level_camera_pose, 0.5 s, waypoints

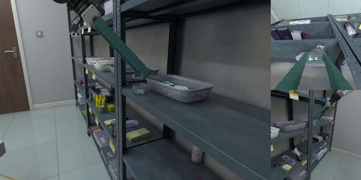R 25 111 713, 67 72 18, -27 1 96, 81. Camera 644, 0 27 96, 100 -1 0
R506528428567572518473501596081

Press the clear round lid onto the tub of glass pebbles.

R502528434567572520472500596077
